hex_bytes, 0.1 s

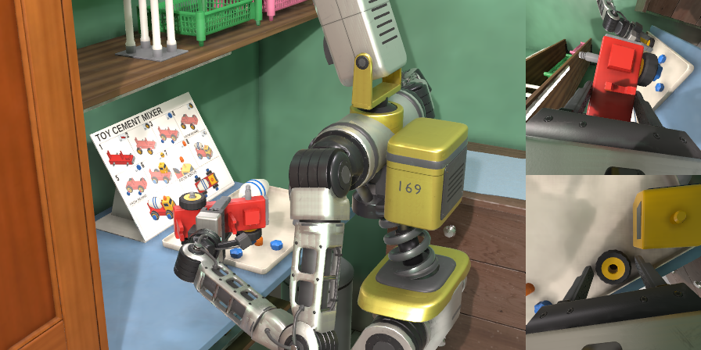R 109 894 1852, -15 97 19, 78 0 63, 74. L -91 736 1529, 26 0 96, 0 100 0, 70. Base. Camera 913, -1 38 92, 100 1 0

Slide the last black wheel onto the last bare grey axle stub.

8008008008037FF7F252B800800800800800800754800800800
